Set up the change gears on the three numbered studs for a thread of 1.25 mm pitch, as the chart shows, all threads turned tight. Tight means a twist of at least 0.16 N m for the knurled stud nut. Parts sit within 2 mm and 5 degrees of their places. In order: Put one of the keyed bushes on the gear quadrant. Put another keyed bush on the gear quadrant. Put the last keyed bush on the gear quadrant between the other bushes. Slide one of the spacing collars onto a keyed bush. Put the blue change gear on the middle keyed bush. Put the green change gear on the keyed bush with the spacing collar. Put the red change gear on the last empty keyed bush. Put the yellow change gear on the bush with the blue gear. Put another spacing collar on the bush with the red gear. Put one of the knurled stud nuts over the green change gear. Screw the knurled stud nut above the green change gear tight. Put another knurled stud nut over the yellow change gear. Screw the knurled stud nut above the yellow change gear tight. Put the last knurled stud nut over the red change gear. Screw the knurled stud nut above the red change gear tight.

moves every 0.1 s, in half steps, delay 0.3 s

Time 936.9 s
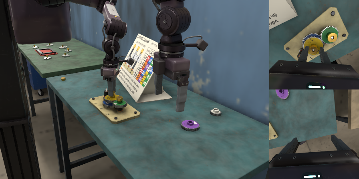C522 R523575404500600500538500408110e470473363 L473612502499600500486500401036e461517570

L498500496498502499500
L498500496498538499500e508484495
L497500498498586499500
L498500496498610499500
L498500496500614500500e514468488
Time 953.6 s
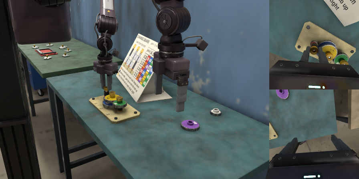C522 R523575404500600500538500408110e470473364 L465611516500600500583500444027e462493572

L498500499500498500510
L498500499500498500509
hold
hold
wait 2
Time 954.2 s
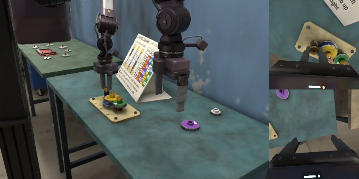C522 R523575404500600500538500408110e470473364 L465611516500600500583500444027e462493571

L496498502500472500500
L496498502500426500500
L497500501498398499500
L497500501501390498500
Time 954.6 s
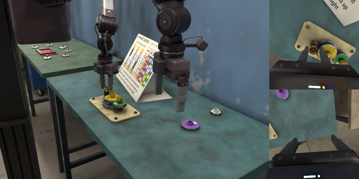C522 R523575404499600500538500408110e470473364 L466611515500600500583500444036e463493571

L497500501500388500500
L497500501500386500500
L497498501501386498500
L497498501501388498500
